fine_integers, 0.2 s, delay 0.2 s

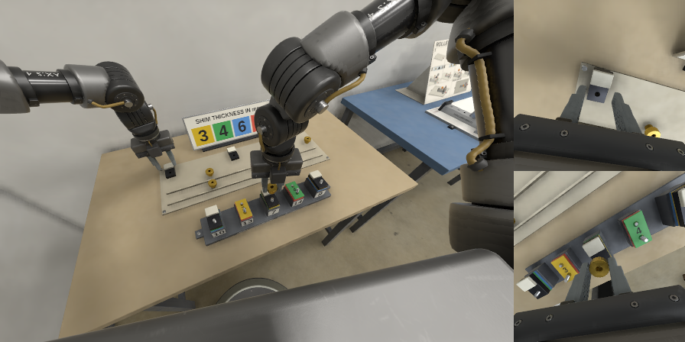R 376 -99 978, 0 1 -100, -8 -100 -1, 29. L 589 239 903, 0 0 -100, 26 -96 0, 42. Base. Head -10 50. Camera 125 -13 1364, 63 -11 -77, -17 -99 0
37641,-9864,97770,-31334,1223,-72,2851,58861,23938,90282,-31130,-4187,17,4196,0,0,0,-1733,8812

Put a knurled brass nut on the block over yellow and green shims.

36483,-9964,96678,-31367,517,-2,0,58904,23917,90253,-31126,-4184,17,4196,2,-1,5,-1754,8810
